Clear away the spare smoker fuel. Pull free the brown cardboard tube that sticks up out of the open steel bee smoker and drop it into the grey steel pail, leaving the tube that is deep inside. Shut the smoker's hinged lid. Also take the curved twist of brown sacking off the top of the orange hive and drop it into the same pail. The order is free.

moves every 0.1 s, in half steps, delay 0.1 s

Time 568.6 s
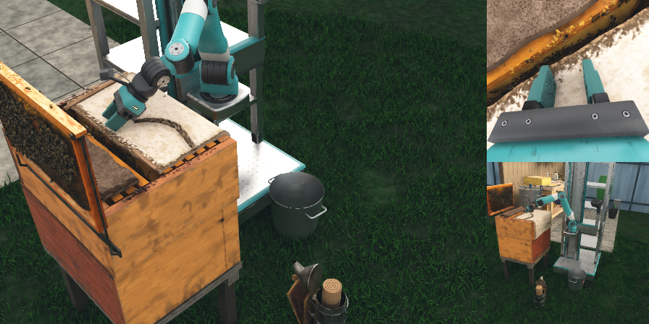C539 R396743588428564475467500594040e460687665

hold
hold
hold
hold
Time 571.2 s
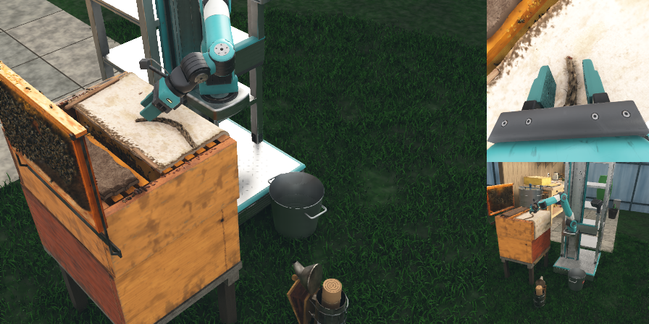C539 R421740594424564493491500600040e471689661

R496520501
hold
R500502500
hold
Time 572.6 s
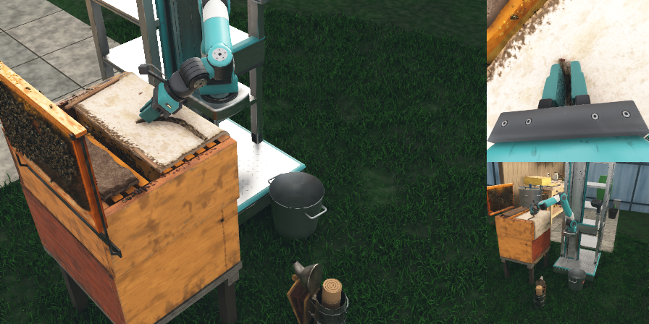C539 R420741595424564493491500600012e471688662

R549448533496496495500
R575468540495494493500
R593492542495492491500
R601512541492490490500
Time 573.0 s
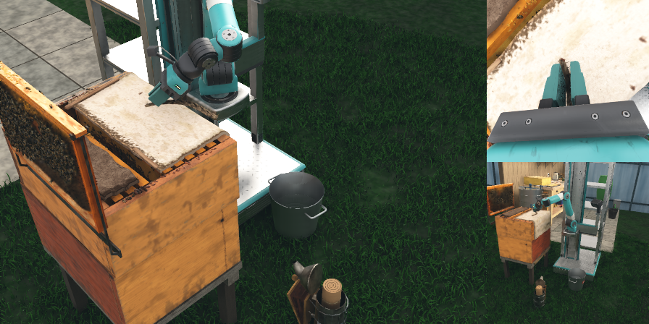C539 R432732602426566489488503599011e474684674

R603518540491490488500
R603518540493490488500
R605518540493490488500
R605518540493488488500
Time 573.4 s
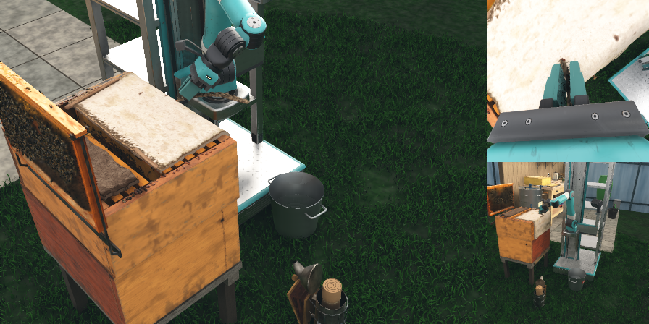C539 R453735610432571479481510598010e475681685

R603518540491488488500
R605518542491490488500
R607518541494490489500
R604518538494490489500
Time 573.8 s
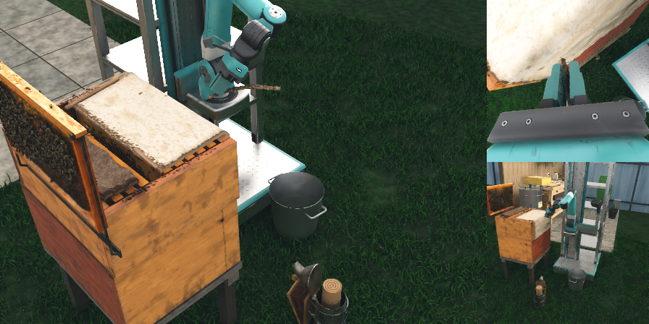C539 R478739620441574468473519594009e477681690

R602518538493490488500
R603518540493490488500
R605520542491490488500
R604522544491490488500
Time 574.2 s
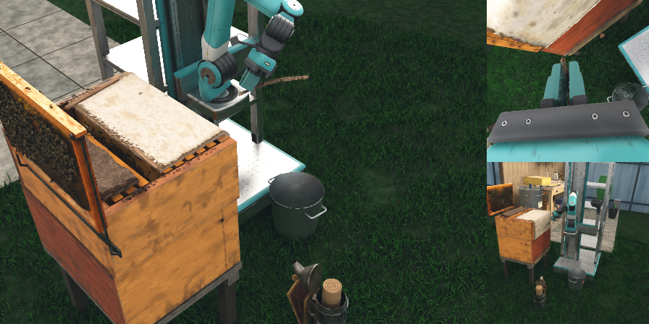C539 R496742627448576461468525591008e480681692

R600526546493490488500
R597532549493492488500
R593538553492494486500
R590546558494494483500
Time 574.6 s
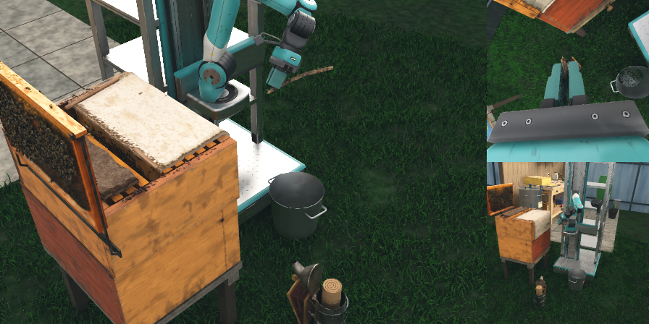C539 R517748637458578453465534588008e487682694

R580552560494496483500
R573558562494498483500
R563564564496500482500
R551572568497504480500
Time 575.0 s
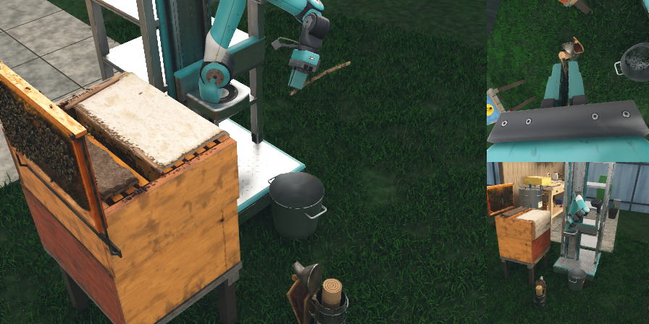C539 R533759650468579448468542585007e494684698

R539578571497506480500
R529584570497508480500
R518588570497508480500
R506588568499510481500
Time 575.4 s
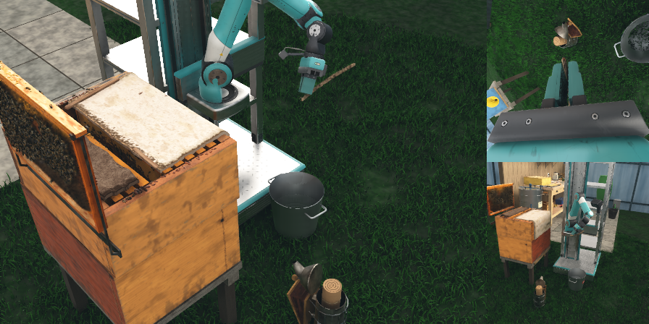C539 R541776665477582447478549584007e500686702

R498588567499512481500
R490590566499514481500
R482592565502514482500
R476588560502514482500
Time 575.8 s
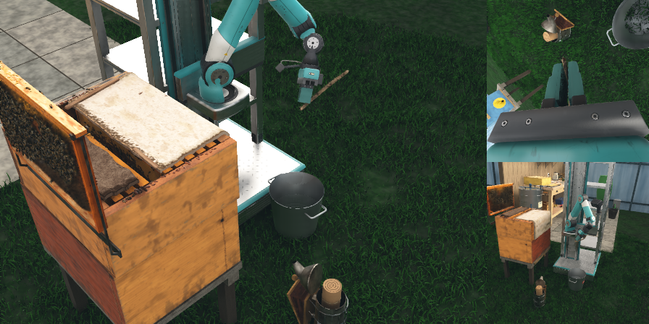C539 R540794679483583447492552585007e508690709

R471588560502514482500
R472584557503514484500
R475580554503514484500
R478566545501512487500
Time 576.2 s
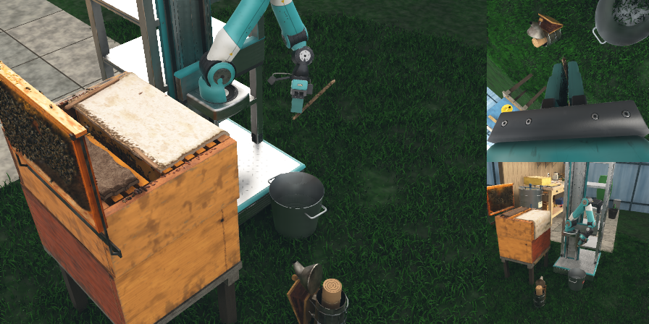C539 R534813691488586450507551586006e518699719

R483550534503508490500
R489532521502504495500
R495514510501502497500
hold
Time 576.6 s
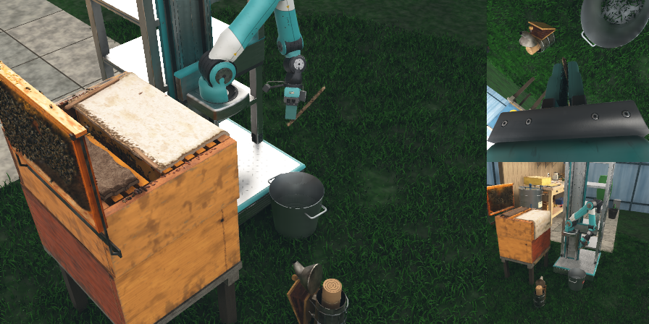C539 R531822698491587451515550585006e522704725

hold
hold
R500502500
R500508500e501508502
R500516500e498516501
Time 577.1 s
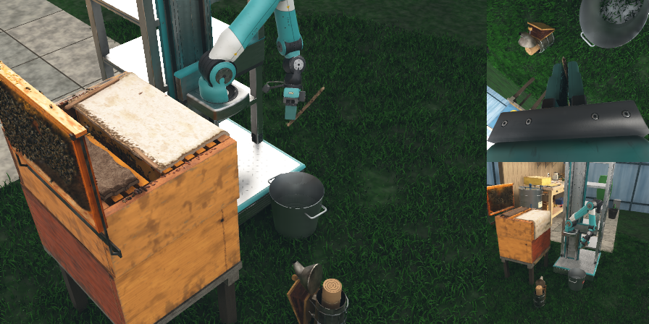C539 R531823698491587451515550585006e522704725

R500524500e498524501
R500530500e498532501
R500540500e501540502
R500546500e503546503
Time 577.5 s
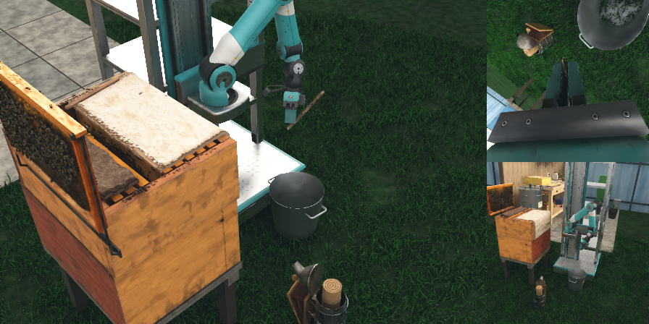C539 R531828698491587451515550585006e522711725

R500550500e508550504
R500548500e505548502
R500544500e500544500
R500544500e500544500
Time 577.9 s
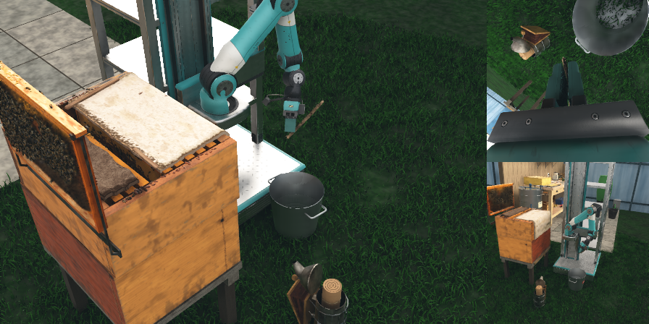C539 R531839698491587451515550585006e523721725

R500544500e501544502
R500540500e500540500
R500538500e497538499
R500540500e498540501
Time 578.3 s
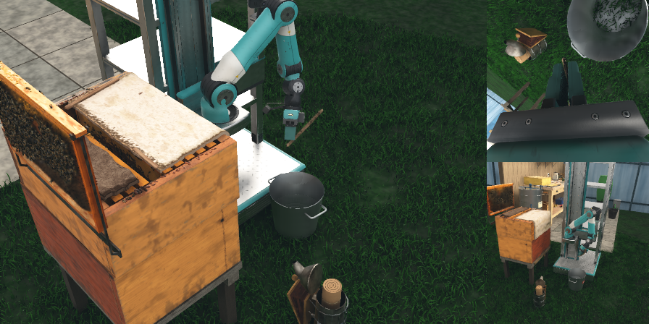C539 R531848698491587451515550585006e523730725

R500542500e498542501
R500542500e500542500
R500540500e500542500
R499540498e500542500
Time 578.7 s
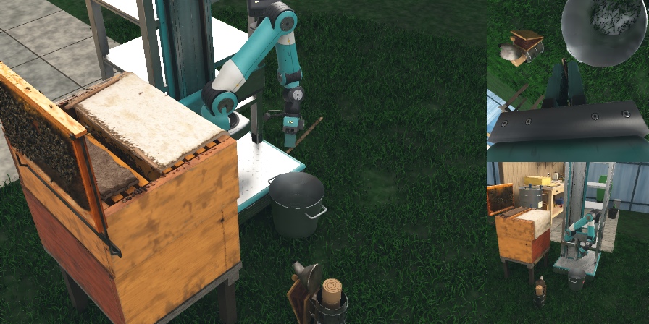C539 R531857698491587451515550585006e523739726

R500538500e498540501
R500540500e498542501
R500542500e501544502
R500542500e501542502
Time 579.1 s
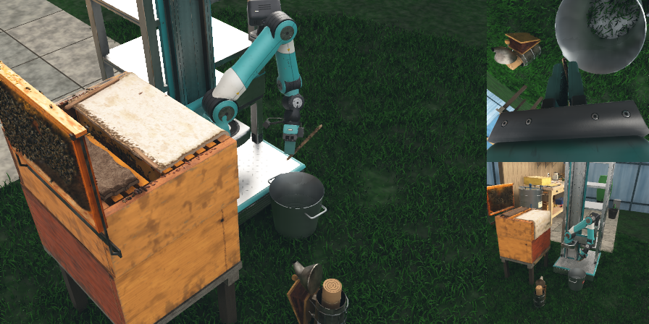C539 R531865698491587451515550585006e523747725

R500540500e498540501
R500540500e498540501
R500542500e500542500
R500544500e500544500
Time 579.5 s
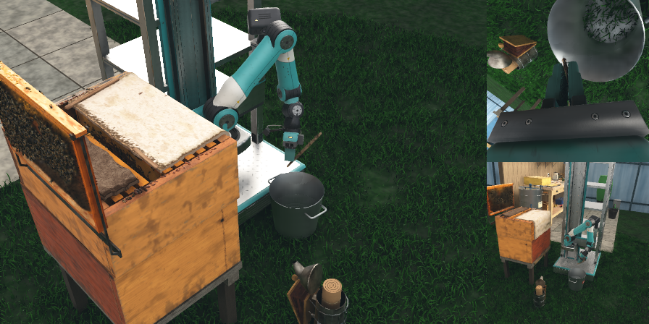C539 R531874698491587451515550585006e523756725

R500540500e498542501
R500538500e498540501
R500540500e500540500
R500540500e500542500
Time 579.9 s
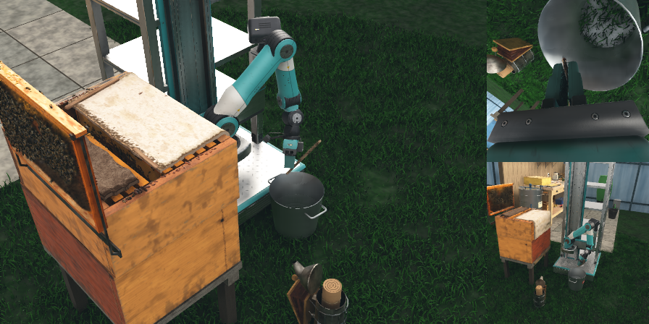C539 R531883698491587451515550585006e523765725

R500542500e500542500
R500540500e500542500
R500540500e500540500
R500536500e496538500
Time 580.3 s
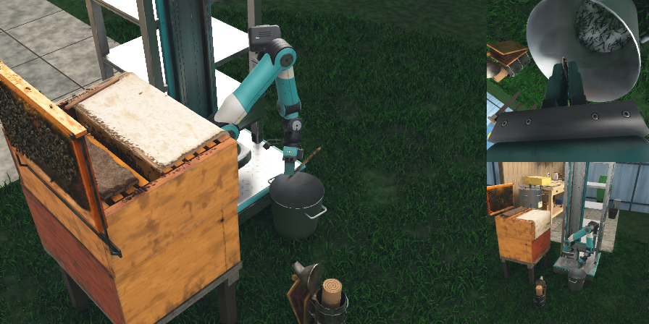C539 R531891698491587451515550585006e523774725

R500528500e490530495
R500520500e490522497
R500510500e496512500
hold
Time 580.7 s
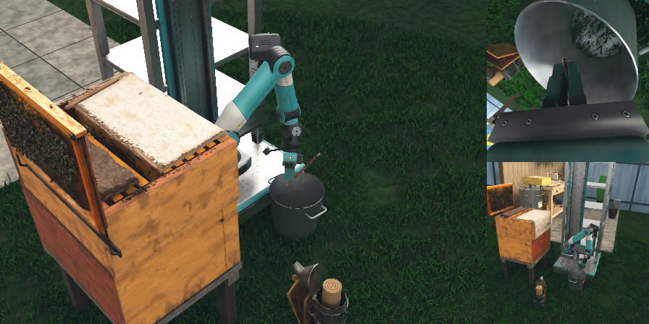C539 R531897698491587451515550585006e521778725

hold
hold
hold
R500502500500500500540
R500502500500500500540
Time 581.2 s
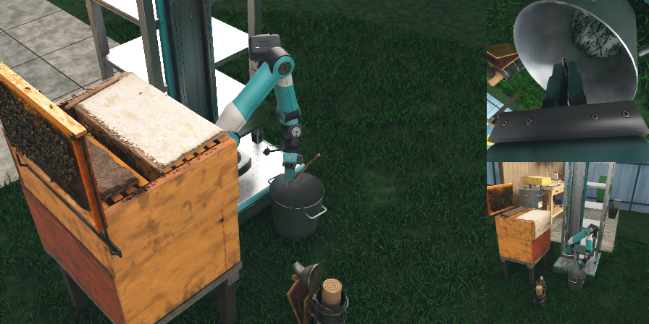C539 R531897698491587451515550585007e522778725

R500500500500500500534
hold
hold
hold
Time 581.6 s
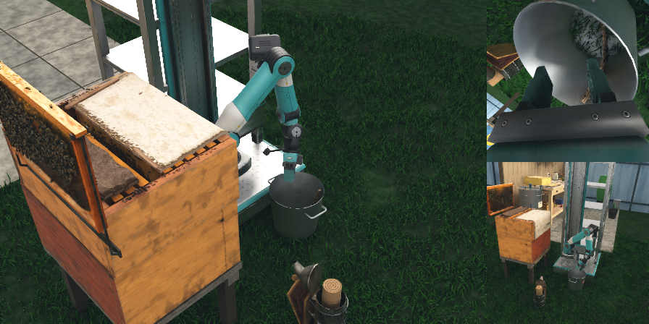C539 R531897698491587451515550585050e521778725

hold
hold
hold
hold
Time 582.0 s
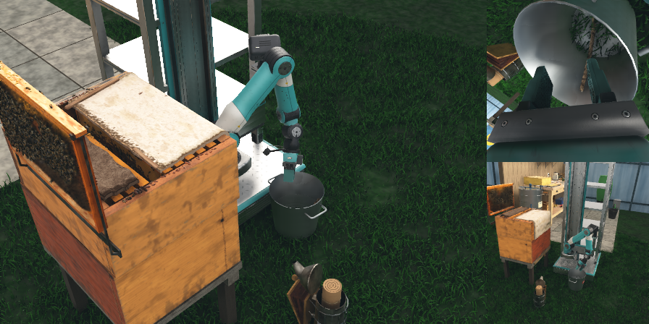C539 R531897698491587451515550585050e521778725

hold
hold
R503474503500500500526
R505444502501498502500
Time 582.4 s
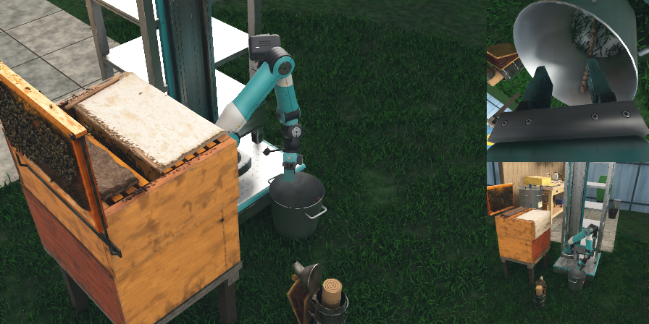C539 R531897698491587451515550585051e520777724

R512428481501492508500
R517432449500486517500
R523456419501482521500
R527482400502480523500
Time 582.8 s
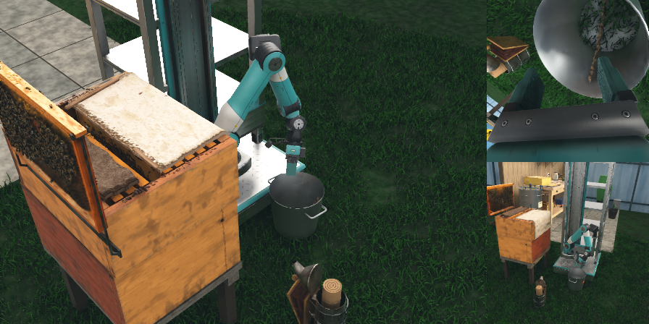C539 R534883691488586451504550586076e512768714

R527496389501478525500
R525500386501476525500
R526502388501476525500
R526504388501476525500
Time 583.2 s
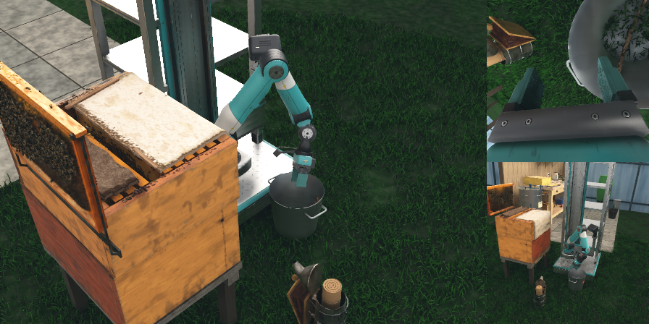C539 R539881668481584450482547586076e519771701

R526504388501476525500
R527502389500476523500
R526502388498476524500
R526502388498478524500
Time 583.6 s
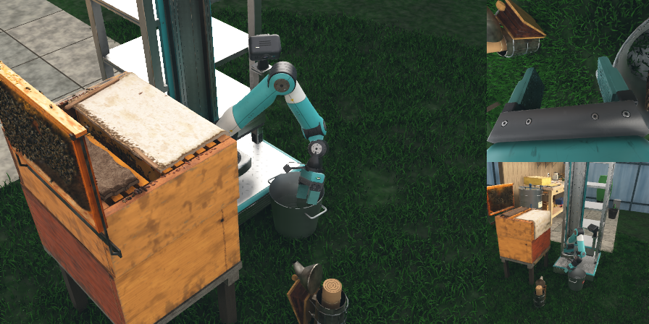C539 R545882645474581447460541582076e525778688

R528504387501478525500
R528502387501476525500
R528502387501476525500
R528502387500476523500
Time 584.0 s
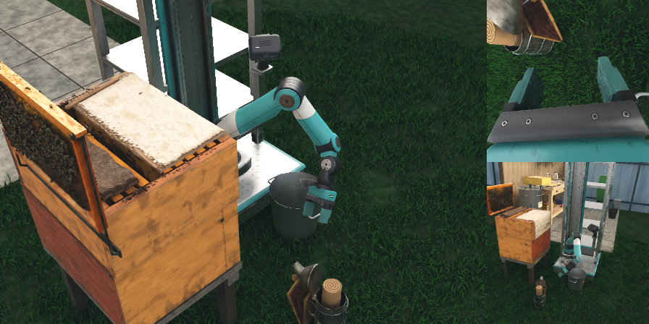C539 R550882621469576443440531574076e531787675

R530504386501476525500
R529502389500476523500
R529504389500476523500
R527502391498476524500
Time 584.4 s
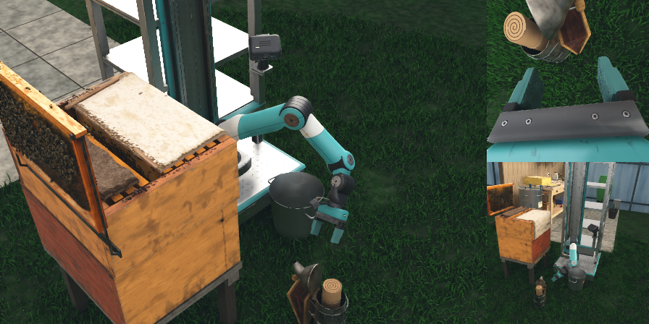C539 R556882598466571439424517563076e535800663

R527504396500478523500
R525504403500480522500
R522504421500482517500
R519502442499486513500
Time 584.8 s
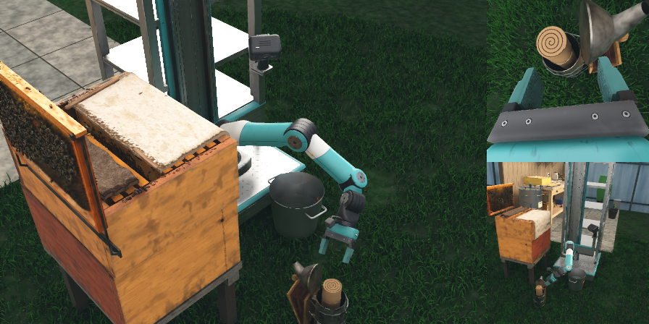C539 R561882577464566434414504551076e538817654

R510500470
R505502492
hold
hold
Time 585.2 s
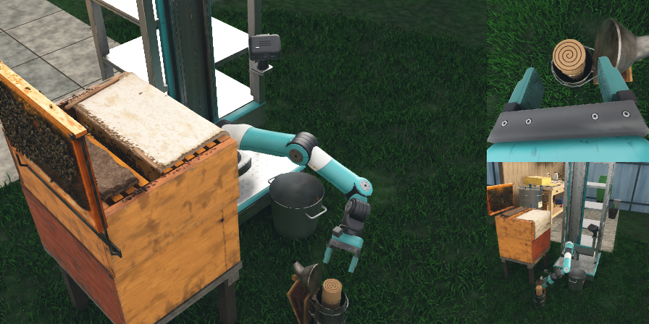C539 R563882571464564433412500548076e539822653

hold
hold
R496526491
R490550480500498500500
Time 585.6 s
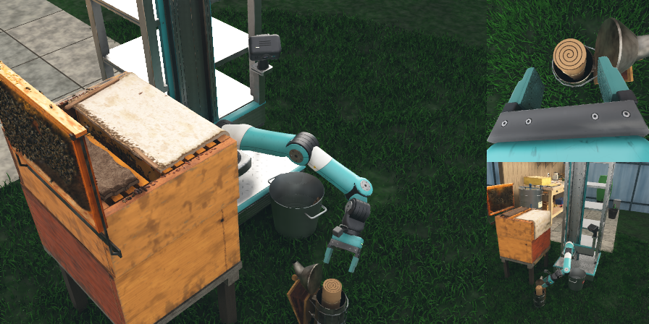C539 R563884570464564432412500547076e539823652

R484564474
R484558474
R486550475
R488538474
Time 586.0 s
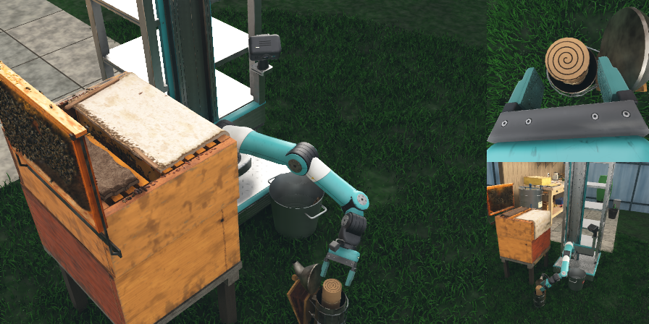C539 R560896565464564432412500547076e538832648

R486530475
R490522480500498500500
R496512489
hold
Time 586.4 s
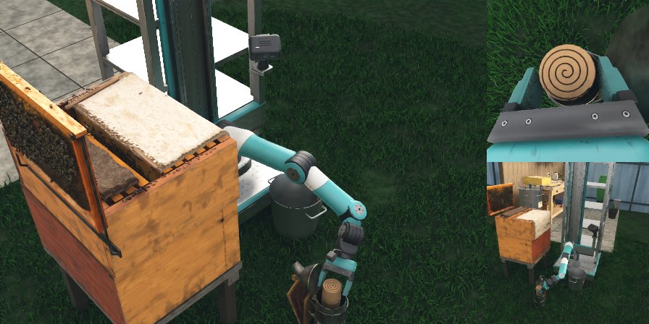C539 R558901561465564432411500546076e536838646

hold
hold
R500498500500500500460
R499500498500500500460
R497500499500500500460
